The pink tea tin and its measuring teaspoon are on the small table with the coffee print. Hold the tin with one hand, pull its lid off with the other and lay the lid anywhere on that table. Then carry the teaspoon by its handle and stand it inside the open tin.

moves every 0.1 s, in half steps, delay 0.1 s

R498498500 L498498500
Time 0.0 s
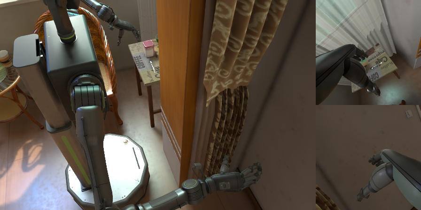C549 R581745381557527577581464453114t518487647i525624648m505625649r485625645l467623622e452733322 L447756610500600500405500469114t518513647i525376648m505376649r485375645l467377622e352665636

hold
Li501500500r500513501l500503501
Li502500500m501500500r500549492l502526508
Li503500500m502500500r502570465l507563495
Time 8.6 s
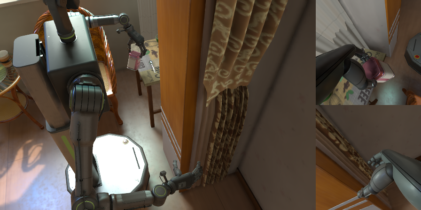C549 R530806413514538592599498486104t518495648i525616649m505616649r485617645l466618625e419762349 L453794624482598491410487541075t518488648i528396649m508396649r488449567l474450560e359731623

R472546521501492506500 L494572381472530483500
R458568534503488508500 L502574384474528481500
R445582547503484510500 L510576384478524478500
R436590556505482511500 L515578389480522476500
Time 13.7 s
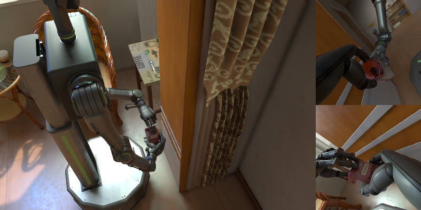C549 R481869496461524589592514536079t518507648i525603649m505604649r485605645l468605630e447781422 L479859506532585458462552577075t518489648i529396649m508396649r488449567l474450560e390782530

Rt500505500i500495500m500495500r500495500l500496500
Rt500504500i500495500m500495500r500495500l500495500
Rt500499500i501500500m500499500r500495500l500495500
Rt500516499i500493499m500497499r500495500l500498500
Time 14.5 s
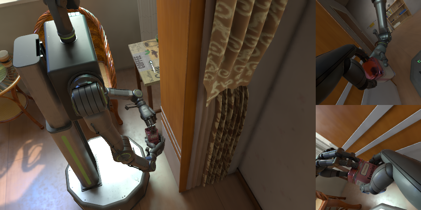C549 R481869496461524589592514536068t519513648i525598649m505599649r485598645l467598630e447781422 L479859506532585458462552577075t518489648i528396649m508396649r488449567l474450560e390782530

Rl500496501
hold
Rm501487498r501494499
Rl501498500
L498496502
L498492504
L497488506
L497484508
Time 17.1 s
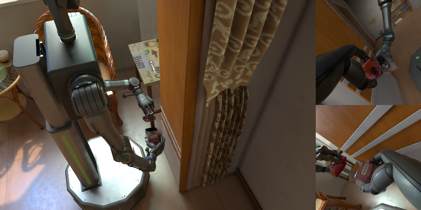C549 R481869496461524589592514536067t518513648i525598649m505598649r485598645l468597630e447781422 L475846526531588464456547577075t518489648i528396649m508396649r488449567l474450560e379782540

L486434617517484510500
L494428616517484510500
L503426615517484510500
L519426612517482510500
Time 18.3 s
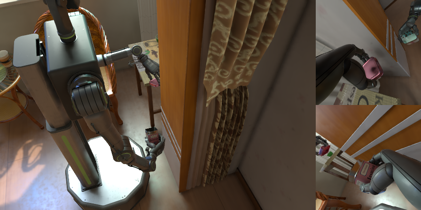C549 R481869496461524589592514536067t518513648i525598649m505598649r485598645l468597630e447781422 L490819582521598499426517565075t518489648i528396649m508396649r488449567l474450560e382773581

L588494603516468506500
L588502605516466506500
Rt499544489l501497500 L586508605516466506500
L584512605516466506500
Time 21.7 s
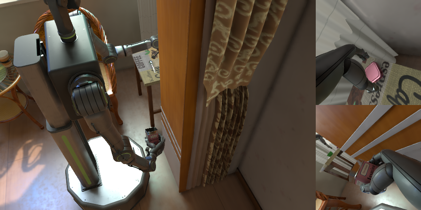C549 R481869496461524589592514536067t518513648i525598649m505598649r485598645l468597630e447781422 L519820619510597522406502535102t518503648i528383649m508384649r488451576l475454570e413766592

L412480393484532498500i500502500r500500502
L410486391484532498500r500501502
Rl500496501 L408490390484534498500
L408498390482534498500
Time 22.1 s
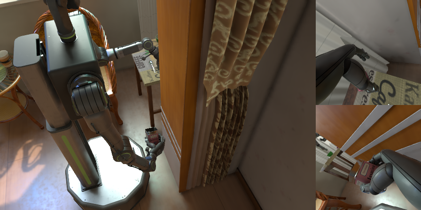C549 R481869496461524589592514536067t518513648i525598649m505598649r485598645l468597630e447781422 L505817601514598513414506550100t518503648i528385649m508385649r488452578l475454570e399769589

L408508390482532498500
Rl501498500 L408516392482532498500
L410524393482530496500
L412532393482530494500
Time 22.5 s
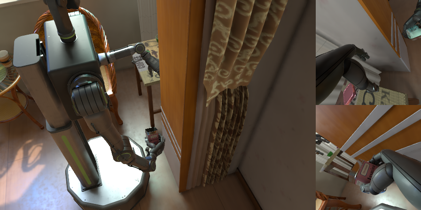C549 R481869496461524589592514536067t518513648i525598649m505598649r485598645l467597630e447781422 L491818584517599502424512564100t518503648i528385649m508385649r488452579l475454570e385772582

L416540393483528492500
L424550392481526492500
L437558389481524490500
L453566387481522488500
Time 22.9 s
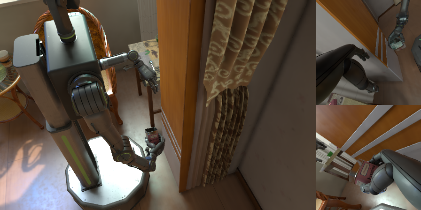C549 R481869496461524589592514536067t518513648i525598649m505598649r485598645l468598630e447781422 L478825566521597489436522574100t518503648i528385649m508385649r488452579l475454570e374775571

L470570382481520488500
L484570382481518488500
L496570379481518488500
L506564378481516486500
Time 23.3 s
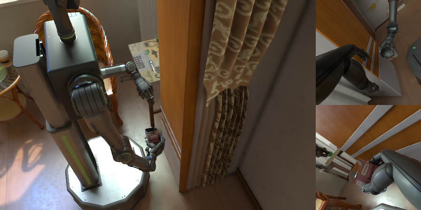C549 R481869496461524589592514536067t518513648i525598649m505598649r485598645l468598630e447781422 L473836547525594477446533578100t518503648i528385649m508385649r488452579l475454570e372779556

L514560377481516486500
L518552377483514488500
L522546380483514488500
Rt501545489i500476497l500497500 L519536393487512491500
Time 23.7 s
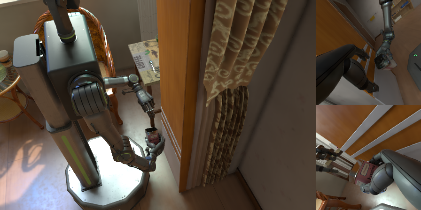C549 R481869496461524589592514536067t518513648i525598649m505598649r485598645l468598630e447781422 L475846526530589465456545578100t518503648i528385649m508385649r488452579l475454570e378781542

L515524415489508493500
L510512443492506495500
Rl500496501 L505506468
hold
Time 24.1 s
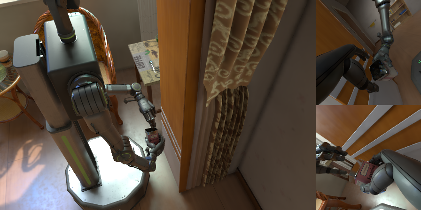C549 R481869496461524589592514536067t518513648i525598649m505598649r485598645l467597630e447781422 L478850512532585458462552577100t518503648i528385649m508385649r488452579l475454570e384782533

hold
Rl501497500
hold
Lt500499500i500501500m500502500
L501510492t500495500i500504500m500505500
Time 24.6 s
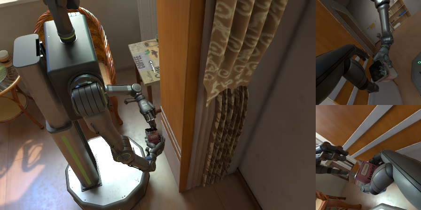C549 R481869496461524589592514536067t518513648i525598649m505598649r485598645l468597630e447781422 L478851511532585458463552577100t518503648i528385649m508385649r488452579l475454570e385782532

L504524484i500504500
L505538474t500499500i500499500m500501500
L505544470t500490501i500505501m500505500r500500498l500499499
L503540470t500499500i500501500m500501500r499500500l500500501
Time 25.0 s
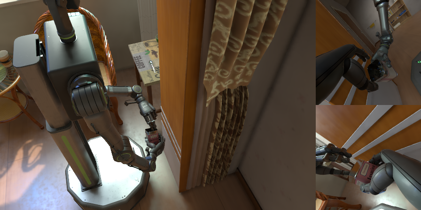C549 R481869496461524589592514536067t518513648i525598649m505598649r485598645l468597630e447781422 L479854509532585458463552577092t518499648i528388649m508389649r488452579l475454570e387782532

L503534474t500494500i500503500m500503500r500500499l500499500
L500522484t500504499m500499500r500500501l500500501
hold
hold
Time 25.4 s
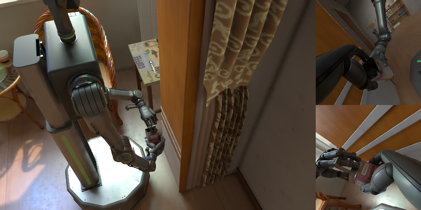C549 R482869496461524589592514536067t518513648i525598649m505598649r485598645l468597630e447781422 L479860505532585458463552577085t518494648i528391650m508391649r488452578l474453571e391782531

Lt500498500m500502500
Lt500494500i500503500m500505500
hold
Lt500495500i500503500m500505500
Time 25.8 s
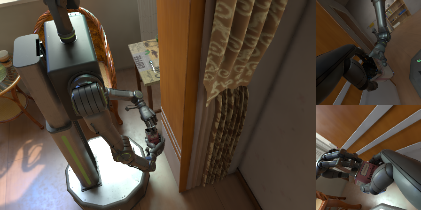C549 R481869496461524589592514536067t518513648i525598649m505598649r485598645l468597630e447781422 L479861505532585458463552577083t518493648i528392650m508394649r488452579l474453571e391782530

Lt500495500i500503500m500505500
Lt500495500i500503500m500505500
Lt500496500i500503500m500501500
Rt502545489 Lt500496500i500504500m500499500
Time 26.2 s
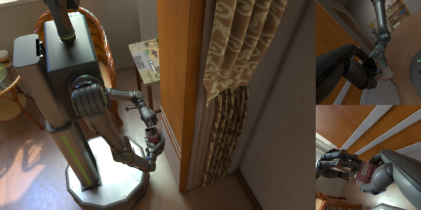C549 R481869496461524589592514536067t518513648i525598649m505598649r485598645l468597630e447781422 L479860505532585458463552577073t518488648i528397650m508398649r488452579l474453571e391782530

Lt500501500
Li500504500
Lt500492500i500503500m500505500r500500499l501500499
Lt501474497i499511499m500513498r500500497l501500497
Lt503459492i499518499m499520496r500500496
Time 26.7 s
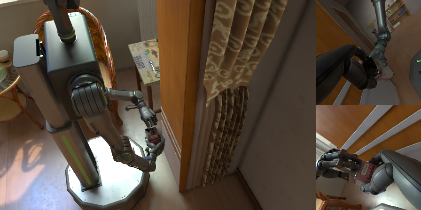C549 R481869496461524589592514536067t518513648i525598649m505598649r485598645l468597630e447781422 L479860505532585458463552577070t518487648i528399650m508398649r488452578l475453570e391782530

Lt503457490i499521498m499521495l501500497
Lt504456489i499523497m499523495r500500497l501499497
L500498498r500500497l501499497
Li498523497r500500497l500499497
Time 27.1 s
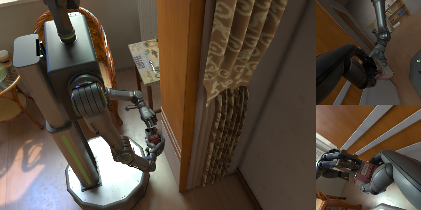C549 R481869496461524589592514536067t518513648i525598649m505598649r485598645l468597630e447781422 L479861505532585458463552577067t518484648i528399649m507399649r488452574l475453566e391782530

Lr500499497l500500497
Lr500499497l500500497
hold
Lr499499497l500499498
Rt500523497i499488499m500494499r500497500l500498500
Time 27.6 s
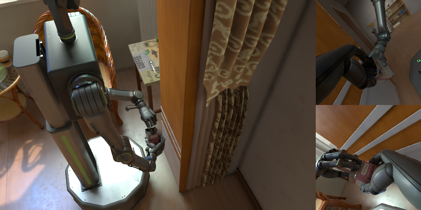C549 R482869496461524589592514536067t518513648i525598649m505598649r485598645l468597630e447781422 L479861505531585458463552577067t518485648i528400649m507400649r488451569l475452562e391782530

Rt499500500i500499500m500499500r500499500l500500501
Rt500499500i500501500m500501500r500501500l500501500 Lr500498499l500499499
Rl500501500
Rt500501500i500501500m500501500r500502500l500502499
Rt500501500i500501500m500501500r500502500l500502500
Rt500496500i500505500m500505500r500505500l500505500
Rt500492500i500509500m500510500r500508500l500509500
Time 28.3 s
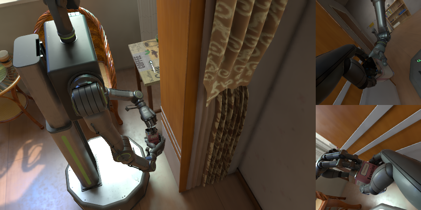C549 R482869496461524589592514536072t518510648i525600649m505600649r485600645l468599630e447781422 L479861505531585458463552577067t518485648i528400649m507400649r488449567l474451561e391782530

Rt500490500i500511500m500511500r500510500l500510499
Rt500495500i500506500m500506500
Ri500501500m500501500r500502500
Rt500501500i500498500m500498500
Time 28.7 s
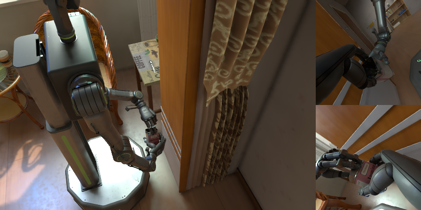C549 R481869496461524589592514536092t518501648i525611649m505611649r485610645l468610629e447781422 L479861505532585458463552577067t518485648i528400649m507400649r488449567l474451561e391782530

Ri500498500
Rl499502499
R503496492t500496500i500504500m500504500r500504500l499506498 L495496512
R508490481t500492500i500508500m500508500r500508500l499508497 L487490531
R514486461t500489500i500508500m500511500r500511500 L478484562500500502500t503456488r500499499
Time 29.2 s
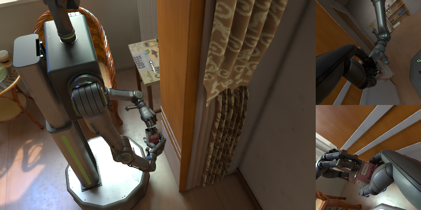C549 R482869496461524589592514536093t518500648i525611649m505611649r485612645l468610628e447781421 L479860505532585458463552577067t518485648i528400649m507400649r488449567l474451561e391782530

R516484439498502498500t500489499i500511499m500511500r500510500l499509496 L469476593501500508500
R514486425496502498500m500508500r500508500l499508496 L464468617500498516500
R506490416494504495500 L461462627500498524500
R501494414492502495500 L461458631501498528500
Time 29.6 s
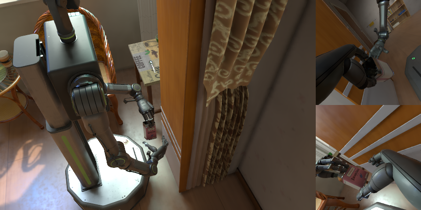C549 R484867486462526589592514536114t518488647i525624648m505624649r485624645l467621623e441782415 L474857520527587458459550577067t518484648i528400649m507400649r488449567l474451560e387782539

R497498411492502495500 L459452629501500530500
R495500413492502495500 L459446627503500530500
R491500413490502495500 L457442624505498533500
R488500414490502495500 L460438623507498533500
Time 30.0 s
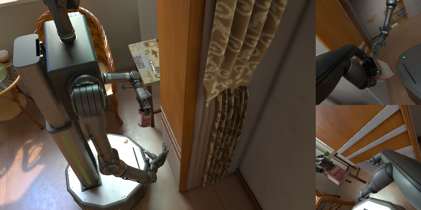C549 R484867472464531588593513534114t518487647i525624648m505624649r485625645l466623622e434782405 L467849542512591459451541577067t518484648i528400649m507400649r488449567l474451560e382780555

R486502414490500497500 L460436623509498535500
R486502420490500497500 L464432621511496533500
R487502430492500497500 L468430621513496533500
R487500448494500497500 L472428620517494534500
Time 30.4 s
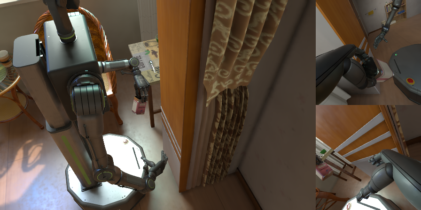C549 R482868458465537586594513533114t518487647i525624648m505624649r485625645l466623622e428781396 L460839562495593464443527578067t518484648i528400649m507400649r488449567l474451560e378776572

R493500469 L474426618519494532500
L478424618521492532500
L484422617523490530500
L488420615525488529500
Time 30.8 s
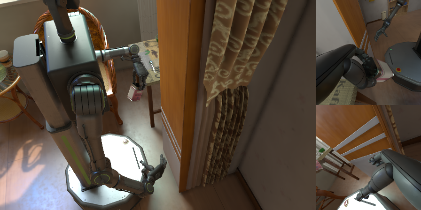C549 R481868453465539585594513532114t518487647i525624648m505624649r485625645l466623622e426781392 L455827582479594474437508577067t518484648i528400649m507400649r488449567l474451560e377768588

L491418614527486527500
L495416614530486525500
L499412612532484523500t502457488
L503412611532482521500
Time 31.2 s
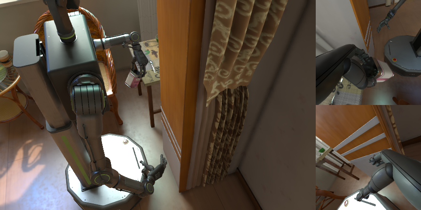C549 R481868453465539585594513533114t518487647i525624648m505624649r485625645l466623622e426781392 L454814602467593486431486571067t518484648i528399649m507400649r488449567l474451560e378759603

L505410609534478518500
L507412607535474516500
L512418606535470512500
L516428600533466507500
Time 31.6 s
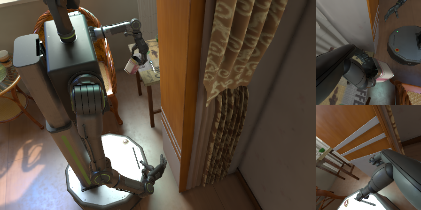C549 R481868453465539585594513533114t518487647i525624648m505624649r485625645l466623622e426781392 L454800621459591499425467557067t517484648i528400649m507399649r488449567l474451560e379747616

L521440593534464501500
L525452587532462497500
L526464581531462493500
L530478577527460487500
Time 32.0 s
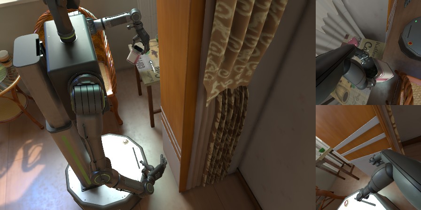C549 R481868453465539585594513533114t518487647i525624648m505624649r485625645l466623622e426781392 L458790637457590507416457534067t517484648i528400649m507399649r488449567l474451560e380738624

L531492573526462482500
L533504572524462478500
L533516568522462476500
L534524566523464472500
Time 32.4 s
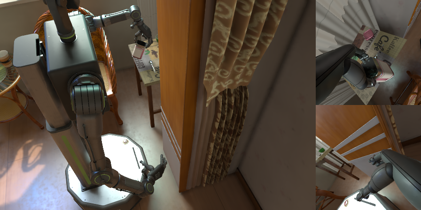C549 R481868453465539585594513533114t518487647i525624648m505624649r485625645l466623622e426781392 L464789650463592510408462508067t517484648i528400649m507399649r488449567l474451560e380734626

L532530563521466470500
L528532563521468468500
L526532563521468466500
L522532560521472466500
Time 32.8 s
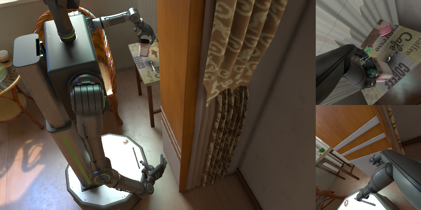C549 R481868453465539585594513533114t518487647i525624648m505624649r485625645l466623622e426781392 L470794661476596515403478486067t517484648i528400649m507399649r488449567l474451560e378736625

L519534556521476468500
L512538543517482474500
L507544527512488481500t504457489
L503544512
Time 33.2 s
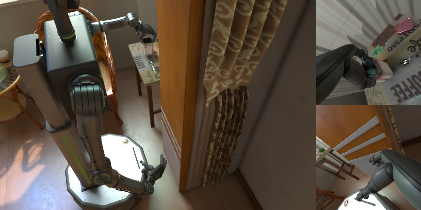C549 R481868453465539585594513533114t518487647i525624648m505624649r485625645l466623622e426781392 L473800671490597522404496471067t517484648i528400649m507399649r488449567l474451560e376739622

L502544502
L500534498
hold
L498506496
